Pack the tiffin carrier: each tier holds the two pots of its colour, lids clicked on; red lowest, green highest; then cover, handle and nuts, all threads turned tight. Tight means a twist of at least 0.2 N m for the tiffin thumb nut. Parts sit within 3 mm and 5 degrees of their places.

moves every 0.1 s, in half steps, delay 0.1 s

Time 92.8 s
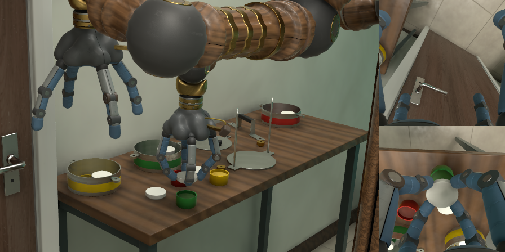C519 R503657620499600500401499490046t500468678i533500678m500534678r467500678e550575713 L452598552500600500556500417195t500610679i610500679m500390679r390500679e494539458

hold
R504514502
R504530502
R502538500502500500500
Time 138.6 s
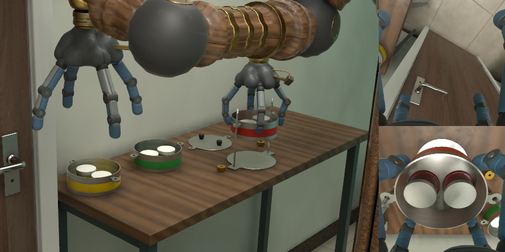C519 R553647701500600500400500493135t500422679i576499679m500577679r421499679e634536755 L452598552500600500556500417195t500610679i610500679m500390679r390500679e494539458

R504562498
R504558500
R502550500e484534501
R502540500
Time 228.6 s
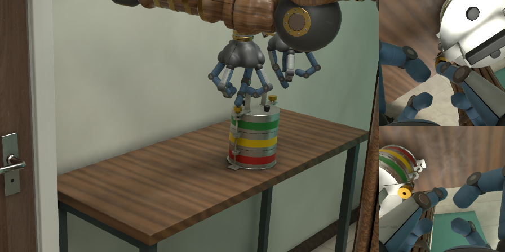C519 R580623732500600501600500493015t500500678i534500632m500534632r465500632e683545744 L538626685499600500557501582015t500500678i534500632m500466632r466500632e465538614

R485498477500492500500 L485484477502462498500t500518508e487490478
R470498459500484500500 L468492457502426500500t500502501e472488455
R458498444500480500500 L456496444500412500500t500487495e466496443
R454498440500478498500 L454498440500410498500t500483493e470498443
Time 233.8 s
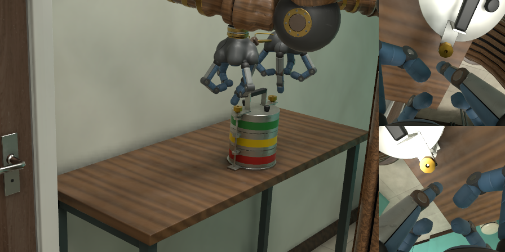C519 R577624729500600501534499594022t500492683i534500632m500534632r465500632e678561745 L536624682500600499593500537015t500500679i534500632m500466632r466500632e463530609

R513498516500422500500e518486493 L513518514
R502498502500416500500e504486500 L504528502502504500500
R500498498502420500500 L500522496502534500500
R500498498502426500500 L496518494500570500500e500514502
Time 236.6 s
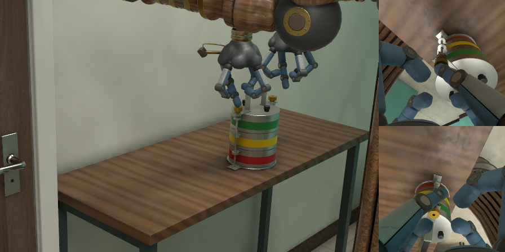C519 R580624732500600500540500408014t500500679i534500632m500534632r465500632e683546744 L538627685500600500427500568010t500495677i534500632m500466632r466500632e466535613

R500498498502430500500 L504518500502594500500e500514502
R500500498502428500500 L506516498502594498500t500521510e500514502
R502498496500428500500 L506516496500596498500t500523511e500514502
R500496498500428500500 L506516496500596500500t500523510e498512500
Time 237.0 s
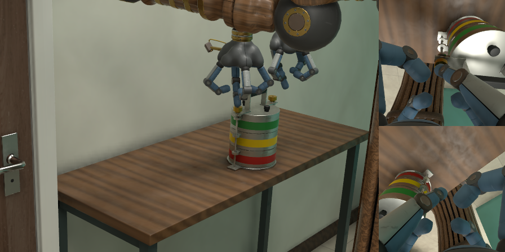C519 R580624732500600501582501443014t500500679i534500632m500534632r465500632e683544744 L538627685500600499491501600011t500496676i534500632m500466632r466500632e466536614

R500500498500428500500 L504518496502596500500e502514504
R500500498500434500500 L504518496500588498500t500524510e500514502
R500500498500460500500 L504516496500554498500t500521510
L502516496502520498500t500520510
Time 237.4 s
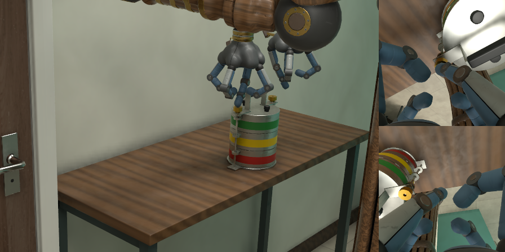C519 R580624732500600500600500491014t500500679i534500632m500534632r465500632e683543744 L539627685499600500555501584012t500498676i534500632m500466632r466500632e466536614

hold
hold
R500498498500500500500 L502498494
R498498496500498500500 L498482490500492500500
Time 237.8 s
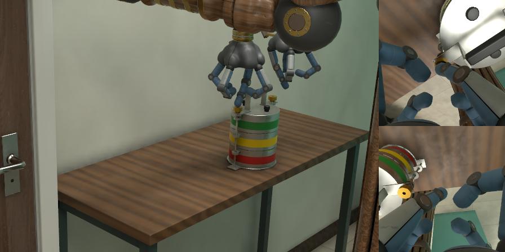C519 R580624732500600500600500493014t500500679i534500632m500534632r465500632e683543744 L538626685500600500558500582017t500502679i534500632m500466632r466500632e466536613

R483498479500492500500 L485484477500460500500t500520509e485488477
R468498457500484500500 L468492457500428500500t500504502e474488459
R458498444502478500500 L458496444500414498500t500488496e468490445
R454498440502478500500 L454500440500410498500t500482493e468494441
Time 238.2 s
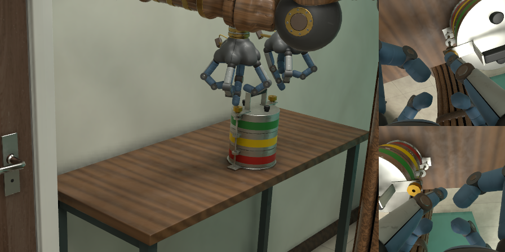C519 R574624725500600500600500504014t500500679i534500632m500534632r465500632e675543748 L533624678500600500515500599030t500515686i534500632m500466632r466500632e461533605

R462502451500482500500 L462500449500410500500t500485493e476496453
R477508467498488500500 L477500467500412500500t500494497e487494471
R491520484498494500500 L491500484500414500500t500497498e498496490
R498526496500504500500 L500498496498414500500e502498502
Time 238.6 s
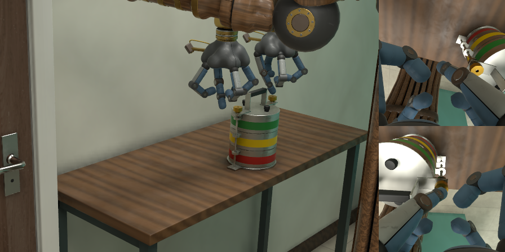C519 R568626718500600500599500514014t500500678i534500632m500534632r465500632e666545751 L526624670500600501449499586016t500501679i534500632m500466632r466500632e456531596

R500518498500540502500 L502498500498420500500
R504516500500576500500 L500500498500426500500
R504514500500592498500t500495503 L500500498500428500500e502498502
R504514500500596498500t500494503 L500500498500428500500
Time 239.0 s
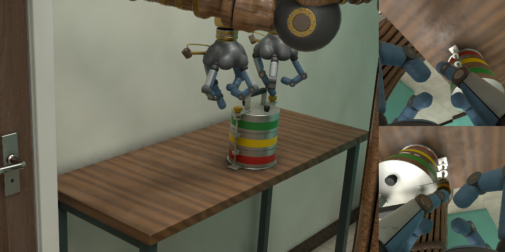C519 R567627718499600500597501476010t500504676i534500632m500534632r465500632e666547751 L527624670500600500412500548015t500500679i534500632m500466632r466500632e457531597

R506514498500596500500t500492504e502520500 L502498498500428500500
R508514498500596500500t500491505 L502498498500428500500e500498500
R508512496500596498500 L500498498500430500500
R506514496500596498500t500491505 L500498498500430500500e500494500
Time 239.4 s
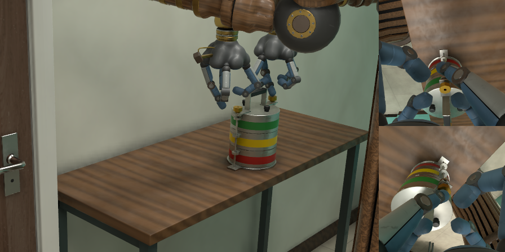C519 R567627718499600501556501417010t500504676i534500632m500534632r465500632e666550751 L527624670500600500400500494015t500500679i534500632m500466632r466500632e457530597

R504514496500596500500t500490505 L500500496500428500500
R504514496498596500500t500489506 L500500496500428500500
R504514494498596500500 L500500498500428500500e498498498
R504514494500596498500t500488506 L500498498500428500500
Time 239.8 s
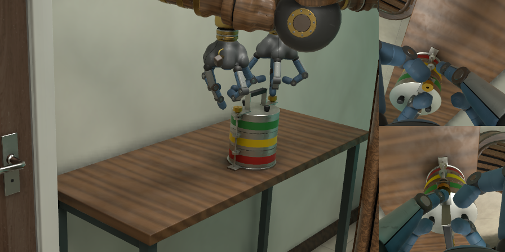C519 R568627719499600500485500401011t500504677i534500632m500534632r465500632e667555750 L527624670500600500418500442015t500500679i534500632m500466632r466500632e457529597

R504516494500594498500t500487507 L500498498500430500500e500496500
R504516494500594500500t500486507 L500500498500430500500
R502516494498596500500e500530496 L500500498500428500500e500496500
R502516494498596500500t500485507 L500498498502428500500
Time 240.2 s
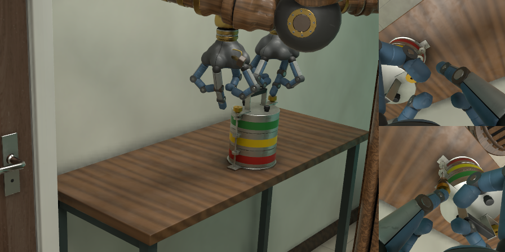C519 R568627718499600501423500436011t500503677i534500632m500534632r465500632e667559750 L527624670500600500461500408015t500500679i534500632m500466632r466500632e457528597

R502516494500596500500 L500498498502428500500e500494498
R500516494500596500500t500484508 L500500498500428500500
R500516494498594500500 L500500498500430500500
R500516496498594500500t500484508e498534494 L500500498500430500500e500496500
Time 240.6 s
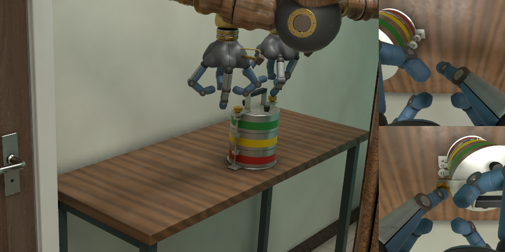C519 R568626718499600501400499504012t500502678i534500632m500534632r465500632e667564749 L527624670499600500516500401015t500500679i534500632m500466632r466500632e458527597

R500518496498596500500e496528494 L500498498500428500500
R500518494498596500500t500483508e496536492 L500498498500428500500
R500518494498596500500e494542490 L500500498500428498500
R500518496500596500500e496538492 L500500498502430498500
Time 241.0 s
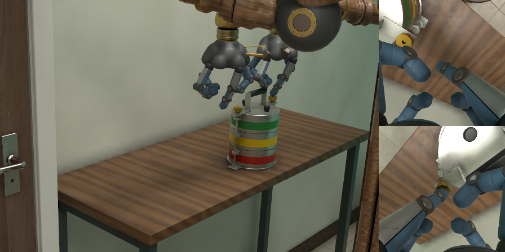C519 R568627717499600501435499576011t500503678i534500632m500534632r465500632e667572747 L527624670500600500571500430015t500500679i534500632m500466632r466500632e458525598

R498516496500596500500 L500498496502430500500
R498518496498594500500t500482508 L500498496500428500500e504494504
R498518496498594500500t500481508 L500498500500428500500
R498516498500596500500 L500500500500428500500
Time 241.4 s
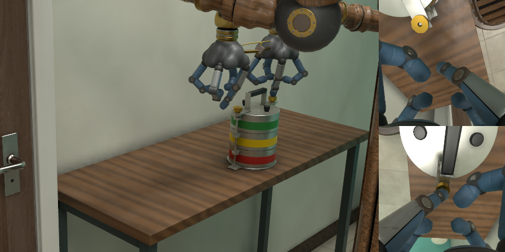C519 R568627717500600501492499600012t500502678i534500632m500534632r465500632e666576746 L527624670500600500596500471015t500500679i534500632m500466632r466500632e458524598

R498516498500596500500t500480509e496540488 L500500498500428500500e502494502
R498516498500596502500e497538486 L500500496500430500500
R498516498500592502500t500481509e497540486 L500500496500432500500
R498518498500562500500t500480509 L500500498500454500500
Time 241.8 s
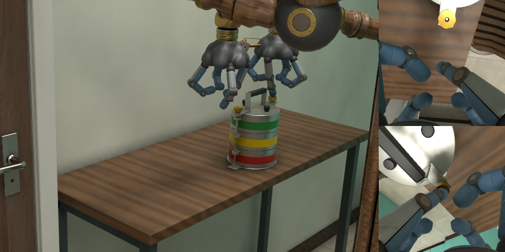C519 R568627717500600501561500579013t500502678i534500632m500534632r465500632e664583744 L527624670500600500597500526015t500500679i534500632m500466632r466500632e459522598

R498518498500524500500 L500498500502482500500
Rt500479509
R500516498500502500500 L500500498
hold
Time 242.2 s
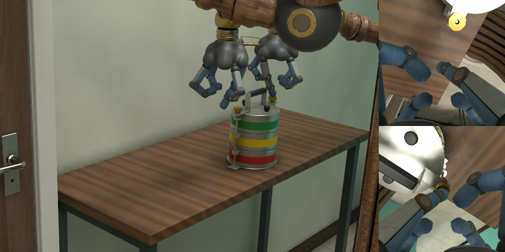C519 R568627717500600501575500567012t500502677i534500632m500534632r465500632e663586744 L527624670500600500592500540015t500500679i534500632m500466632r466500632e459522598

hold
R502498498t500480509e506476508
R506484502500496500500e513440518 L502498500500502500500
R517484517500472502500t500481508e539404516 L517498515
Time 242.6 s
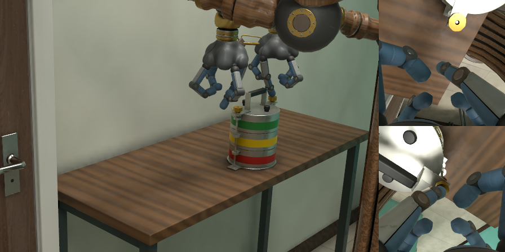C519 R568625718500600501575499566022t500493682i534500632m500534632r465500632e664584745 L527624671500600500592500540015t500500679i534500632m500466632r466500632e459522598

R531492535500446502500t500488504e564382509 L531498533500502500500
R546496548500436500500t500511496e568416493 L544498546500504500500
R552498554500436500500t500521493e565462479 L548500552500504500500
R546500550500432500500t500534489e551480480 L540504542
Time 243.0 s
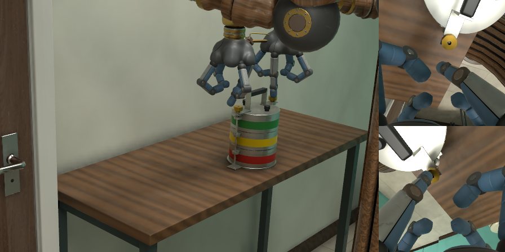C519 R574624725499600500543500590050t500464691i534500632m500534632r465500632e674564746 L534624679500600500593500537015t500500679i534500632m500466632r466500632e463523606

R534502541502426498500t500533488e532482489 L525510529500502500500
R515500517502420498500e510478500 L511520514502502500500
R500496500502418500500t500504498 L502528500502508500500
R496496492502420500500 L500520494502540500500e500516506
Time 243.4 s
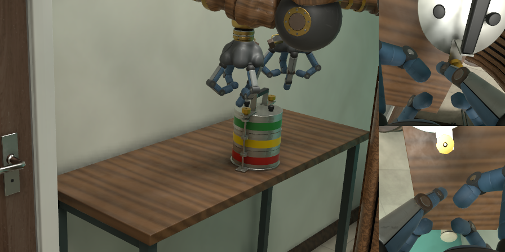C519 R580624732500600499478500597014t500501679i534500632m500534632r465500632e684558743 L539628685500600499594500534015t500500679i534500632m500466632r466500632e468528615

R500496496502426500500 L500504494502576500500e500508504
R504498498502428500500 L502500494500592500500
R504500498500430500500 L502500496500594500500e500512502
R500500498500430500500 L500500498500594500500
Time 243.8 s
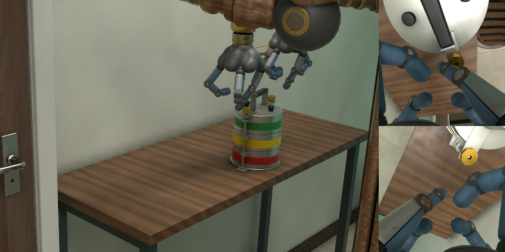C519 R580624732500600500428500570014t500500679i534500632m500534632r465500632e684556743 L539629685500600500595500470015t500500679i534500632m500466632r466500632e467529615

R500500498500428500500 L500500496500594500500e500508502
R500498496500428498500 L500500496500594500500
R500498496502430500500 L500498496500592500500e500508502
R500498496502432500500 L500500492500592500500
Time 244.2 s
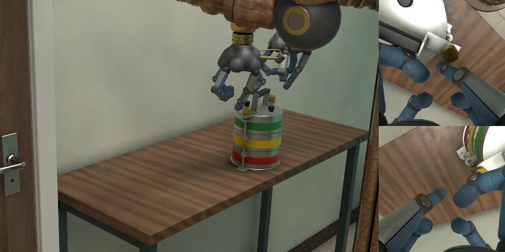C519 R580624732500600500404500528014t500500679i534500632m500534632r465500632e683554744 L538629685500600500559500419015t500500679i534497631m500466632r466500632e467530614

R502498496500432500500e496486502 L504502490500592502500i501503501e500504500
R502498496500430500500 L506504490500594502500i502503503e504504506
R502496498500432500500 L506506492500594504500i502504503e506506510
R502496498500432500500 L504508494500594506500i503504504e506508512
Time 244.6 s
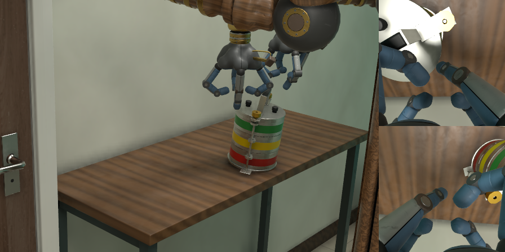C519 R580624732500600500403500475014t500500679i534500632m500534632r465500632e683551744 L538628685502600501494501400015t500500679i532497629m500466632r466500632e466531613

R500500498500432500500 L502508494500594506500i503505504e509506514
R500500496502432500500 L502508494500592506500i504505505e506500510
R500498496502430500500 L502504496502592506500i502502502e506504510
R500496496500430500500 L502498496502592504500i500499499e504502506
